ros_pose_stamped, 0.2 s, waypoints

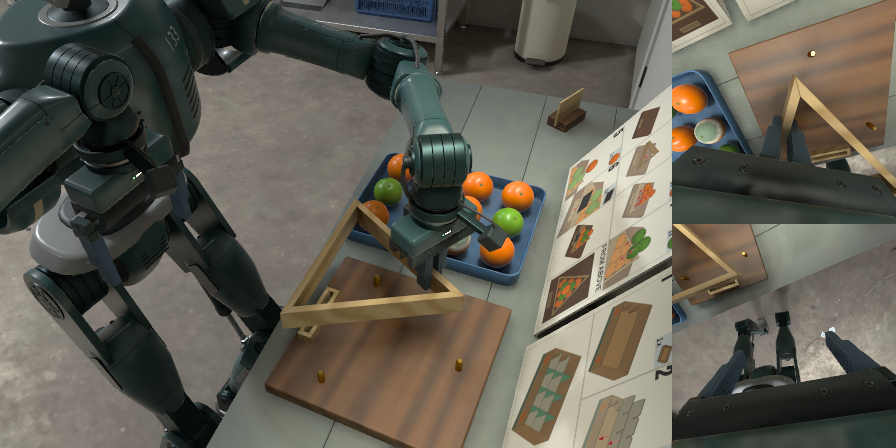R 261 -178 278, 0 0 -100, 0 -100 0, 110. L 520 60 114, -1 1 -100, -42 -91 0, 10. Base. Camera 730 -495 781, -40 61 -69, 86 51 -5
right_pose: {position: {x: 0.2607, y: -0.1775, z: 0.2781}, orientation: {x: -1.000, y: 0.000, z: 0.000, w: 0.000}}
right_gripper: {position: 0.1100}
left_pose: {position: {x: 0.5197, y: 0.0600, z: 0.1145}, orientation: {x: -0.977, y: 0.213, z: 0.003, w: 0.002}}
left_gripper: {position: 0.0096}
base: {forward: 0.0000, left: 0.0000, turn_left: 0.000}

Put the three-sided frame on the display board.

left_pose: {position: {x: 0.5217, y: 0.0518, z: 0.1145}, orientation: {x: -0.977, y: 0.215, z: 0.001, w: 0.000}}
left_gripper: {position: 0.0000}
